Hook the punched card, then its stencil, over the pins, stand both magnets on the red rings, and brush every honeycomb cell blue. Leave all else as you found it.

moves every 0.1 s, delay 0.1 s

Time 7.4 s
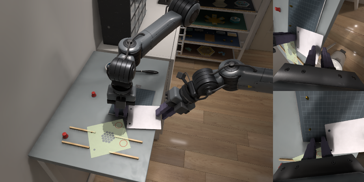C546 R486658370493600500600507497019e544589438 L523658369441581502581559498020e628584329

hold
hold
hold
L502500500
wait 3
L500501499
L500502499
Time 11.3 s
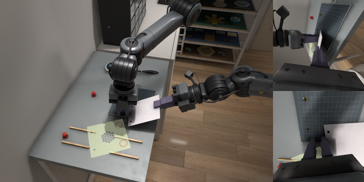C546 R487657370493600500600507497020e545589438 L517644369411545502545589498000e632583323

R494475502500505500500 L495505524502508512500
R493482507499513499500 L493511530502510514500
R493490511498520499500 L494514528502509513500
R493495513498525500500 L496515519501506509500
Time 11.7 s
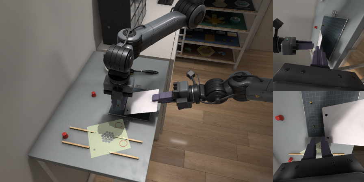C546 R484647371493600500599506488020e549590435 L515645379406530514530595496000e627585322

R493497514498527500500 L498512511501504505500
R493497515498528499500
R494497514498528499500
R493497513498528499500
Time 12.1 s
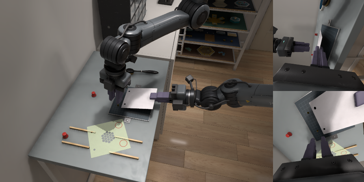C546 R481645377494600499586504449020e553590436 L514649384404521520520598496000e621587326

R494497514498526499500
R495497512498523499500
R496498510499519500500
R496499507499515500500
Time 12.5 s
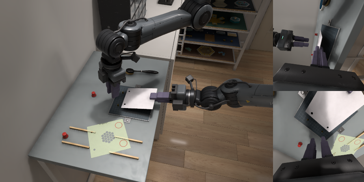C546 R478644383495600498559501420020e555590435 L514649384404521521520598496000e621587325

R497499505500509500500
hold
R500500500500500500500
hold
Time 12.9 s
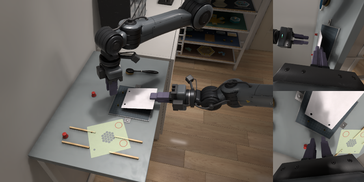C546 R477643385495600498547500412020e555590436 L514649384404521521521598496000e621587325

hold
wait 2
L499500500
hold
hold
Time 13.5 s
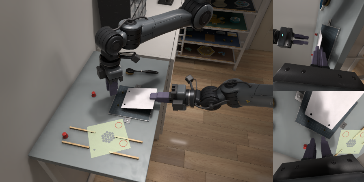C546 R477643385495600498547500412020e555590436 L514649384404521521521598496000e621587325

hold
L496501502
L491501503
L487501503
L487501502
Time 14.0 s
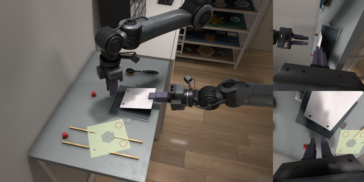C546 R477643385495600498547500412020e555590436 L513650384404521521521598496000e619587327

L490502502
L494502501
L497503501
R500500500 L499504500
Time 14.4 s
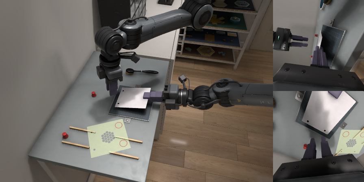C546 R477643385495600498547500412020e555590436 L508650385404521521520598496000e616588328

L500504500
L500503500
L500503500
L500504500
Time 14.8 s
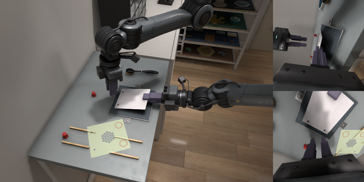C546 R477643385495600498547500412020e555590436 L507652385404521520521598496000e615588329

hold
hold
hold
L500500500499500500520
hold
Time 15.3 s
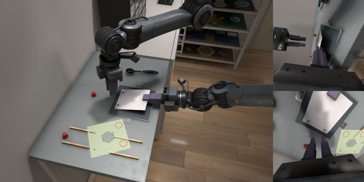C546 R477643385495600498547500412020e555590436 L507653385404521520521598496000e615588330

hold
hold
hold
hold
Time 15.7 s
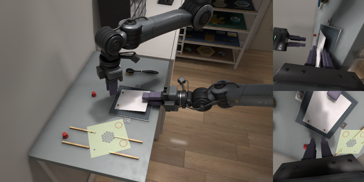C546 R477643385495600498547500412020e555590436 L507653385404521520521598495020e615588330

R498500497500498500500 L501500500500500498500
R496501493500494501500 L502501500499500493500
R494501488501489502500 L503502499497500487500
R492501484501485503500 L505502499496500484500
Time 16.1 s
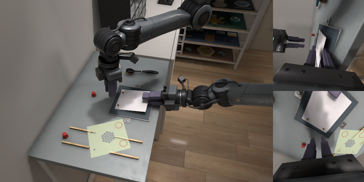C546 R476643383495600497551500414020e554590436 L508653385405526520525597495020e616588329

R489501480501481504500 L507501499496500482500e508499492
R488501476502478504500 L508501498496500482500
R486501473502476504500 L509497497496500483500
R485501472502476504500 L511492497496500483500
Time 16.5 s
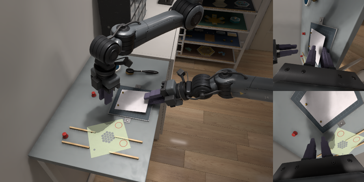C546 R471644373489599498576507435020e546589434 L511654385417553518552585489020e620587326

R486501471502475504500 L508487494497498485500
R485501470502475505500 L499484486498494488500
R484501469502476505500 L488487476499490490500
R483501469503475505500 L477494465500485491500
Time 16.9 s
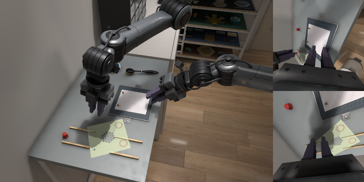C546 R465645360483599496594515468020e535587430 L513648380430570511570571490020e623586328

R484502468503476504500 L470498458500482493500e479504511
R484503469504477504500 L468498456500482494500e474505509
R486504471503478504500 L469500457500483494500e473504509
R488507475503481504500 L472502461500485495500e472503509
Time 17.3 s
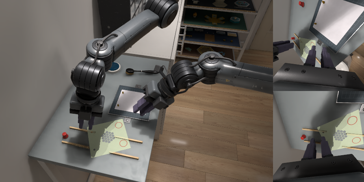C546 R458646346479598495597522505020e521581422 L500646361437578494577563509020e615588332

R492510482502485503500 L479507470500488496500e476502507
R494510488501489503500 L487513480499491497500
R497508494501493502500 L493512490499495499500
R499504498 L497506497500498500500
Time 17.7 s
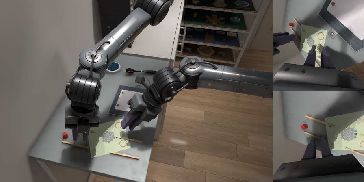C546 R455650339475597493593526526020e513576417 L492650350443581484578559522020e605589335

R500501499500499500500
hold
hold
R501506500 L499505500500500498500
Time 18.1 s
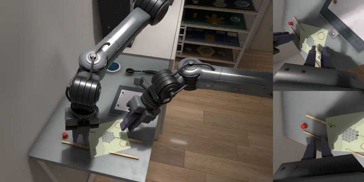C546 R454651338475597493592526528020e512575416 L492651349444581483578559523020e604589335

R502512500 L498511499501500497500
R501513501 L498512500
R500511500 L500511500
R500508500 L500508500
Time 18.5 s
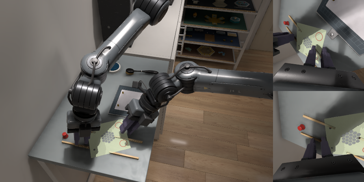C546 R455655338475597493593526528020e512575415 L491655349446583484579557524020e602589336

R500504500 L499504500
R502502500 L498501500
R503500500 L496500499499500501500
L495500499
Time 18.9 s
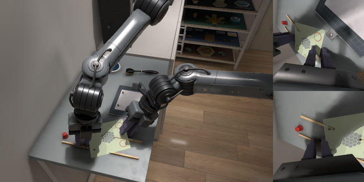C546 R455657338475597493593526528020e512574414 L491657349446582484579557524020e602589336

R501500501 L496500499500500502500
L497498500499500505500
L499496500498500508500
L498492500497500511500
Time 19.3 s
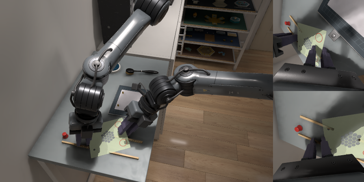C546 R456657339475597493593526528020e513575415 L489657349441579482576561522020e601589336

L497488498496500513500e509501492
L495486498496500514500
L493485498496500514500
L492485498496500515500
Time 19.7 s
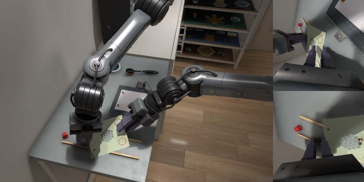C546 R456657339475597493593526528020e513575415 L488652348429567479564574519020e605589334

L493486498496500514500
L495488498497500512500
L495490499497500509500
L497495499498500505500
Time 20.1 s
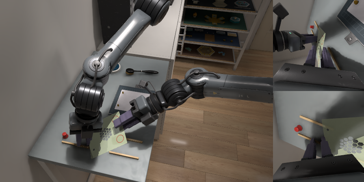C546 R456657339475597493593526528020e513575415 L485645347416548475546588514020e607589332

hold
hold
L500500500500500500480
hold
hold
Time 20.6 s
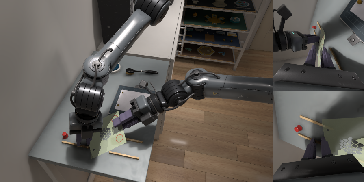C546 R456657339475597493593526528020e513575415 L484645347415545475544589513020e606589332

hold
hold
hold
R499499500 L498498500
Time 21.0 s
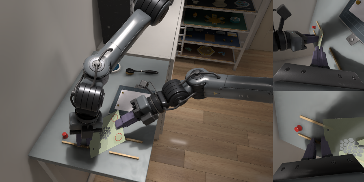C546 R456657339475597493593526527019e513575415 L485645347415546475544589513000e607589332

R497494499 L502491501
R494486498 L506484504500501502500
R495476499500501500500 L513489512500505503500
R498471503499503499500 L520498522500509505500e517499486
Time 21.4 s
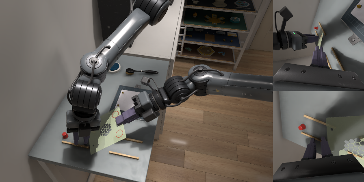C546 R454653338475597493593526527020e512575415 L486640349414545476543589512000e609589332

R505479513498511497500 L527504531500513507500
R511490524497520496500 L532508537499515508500
R517497531496525495500 L536510542499516509500
R518499535496528494500 L536510542500515509500
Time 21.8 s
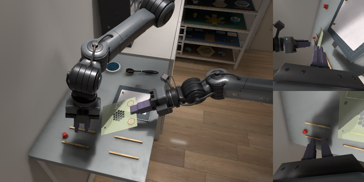C546 R456645343477597494597523511020e518579420 L496642361407537491536593505000e617588327

R518500535496529494500 L533509538500513508500e507498495
R518499534496529495500 L529509535499512507500
R518499535497529495500 L522511527499510506500
R518499535497529494500 L515511518500507505500
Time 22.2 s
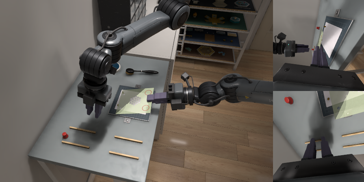C546 R465644361485599496592513462020e532586428 L512647380404524512524597497000e621587325

R518499535497530495500 L507506508
R518499534498529495500 L502502502
R517499531499526495500 L500501500500501500500
R515499526499522496500
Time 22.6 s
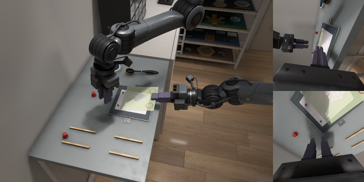C546 R473644377492600497567504426020e547589433 L515649383404521516520598496000e621587326

R511500520499517497500
R507500514499512498500
R503499507500507499500
R501500502
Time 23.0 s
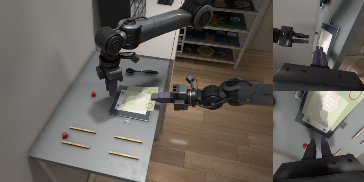C546 R477643385495600497547500412020e555590436 L515649383404521517520598496000e620587326

hold
hold
L496500501
L491500502
L488501503
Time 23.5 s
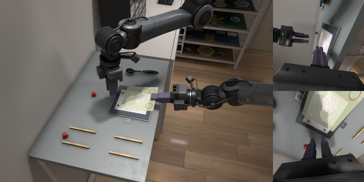C546 R477643385495600498546500411020e555590436 L514649383404521517520598496000e620587326

L488502503
L490501502
L492501502
L496503501
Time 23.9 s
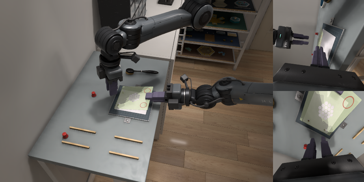C546 R477643385495600498546500411020e555590436 L509650384404520517520598496000e616588328

L499504500
L500503500
L500503500
L500504500
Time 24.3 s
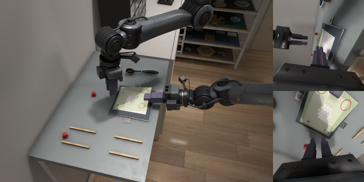C546 R477643385495600498547500411020e555590436 L508651385404521517520598496000e615588329

L500504500
hold
hold
hold
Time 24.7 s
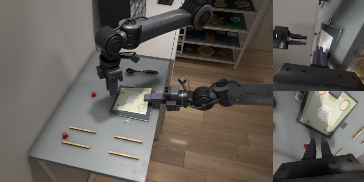C546 R477643385495600498546500411020e555590436 L508652385404520517520598496000e614588330

R500500500500500500518 L500500500500500500520
hold
hold
hold
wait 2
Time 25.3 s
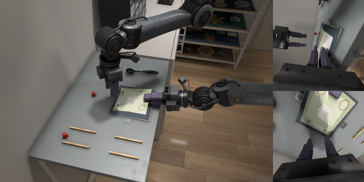C546 R477643385495600498546500411038e555590436 L508652385404520517520598496010e614588330

R498500501500501500500 L501501500500500497500
R493501503500504501500 L502502500499500492500
R489502505500507502500 L503503499498499488500
R486503507499509503500 L504502499497499485500
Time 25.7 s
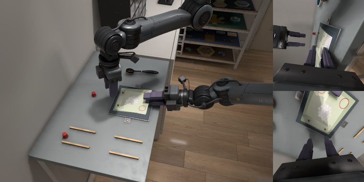C546 R476644386494600498544500410038e555590436 L509653385405526517526597495020e616588329

R483504508499511503500 L506501499497500483500e507499491
R482505509500512503500 L508501498497500482500e506499492
R479505509499512503500 L509498498497500483500
R478504511499512504500 L511494499497500484500
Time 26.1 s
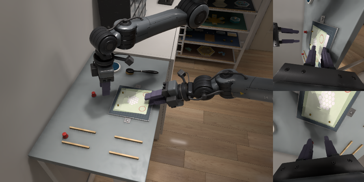C546 R469645389490599498529501404038e551590438 L511654384414550515549587492020e619587326

R480505510499511504500 L512488495497500486500
R482506509499510503500 L512482491498500488500
R486507506499509502500 L512481481499500492500
R489508505499507502500 L513485468499500497500
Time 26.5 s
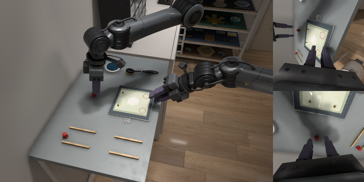C546 R460648393485599499512501401038e547589438 L516648382427567513566574489020e624586325

R494506503500504502500 L514489458e518492462
R498503501500502501500 L515490454e517489456
R499500500 L515489453e518485455
L515488453
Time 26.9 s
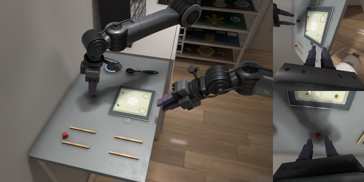C546 R456650395483598499505500400038e545589438 L523642365429570512569572488020e632582310

L515489453
L515489452
R500500500 L514492455
L512496461
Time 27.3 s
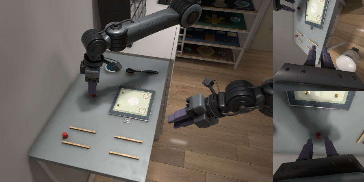C546 R456650395483598499505500400038e545589438 L529638347429570512568572488020e640572290

L510503469e501480470
L507510479e498487481
L503511488
L501506496
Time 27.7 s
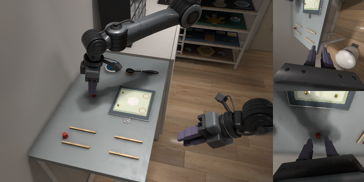C546 R456650395483598499505500400038e545589438 L535637331429569512568572488020e641564277

L500501499
hold
L500500500
R500504500
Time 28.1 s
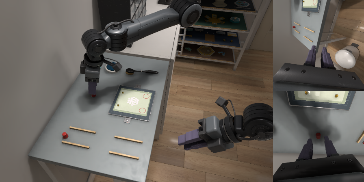C546 R456650395483598499505500400038e545589438 L535640329429569512568572488020e641563276

R500511500
R499516500
R499517500
R500513500
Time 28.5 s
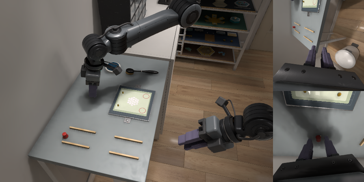C546 R456654395483598499505500400038e545589438 L535640329429569512568572488020e641563276

hold
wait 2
R500500500500500500462
hold
hold
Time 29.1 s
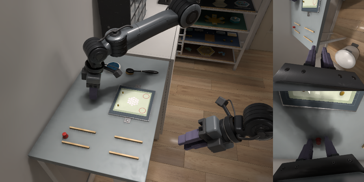C546 R456658395482598499505500400038e544589438 L535640329429569512568572488020e641563276

hold
hold
hold
hold
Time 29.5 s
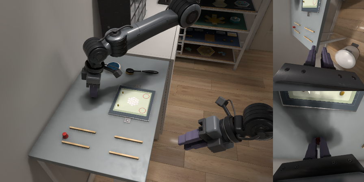C546 R456658395482598499505500400013e544589438 L535640329429569512568572488020e641563276

hold
R500495500
R501485500
R509482500
R523487499
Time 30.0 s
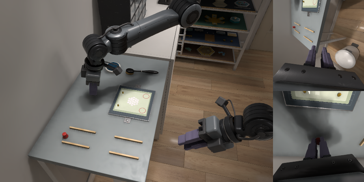C546 R456655395482598499505500400013e545589438 L535640329429569512568572488020e641563276

R537492498
R547495498
R553496498
R555497498
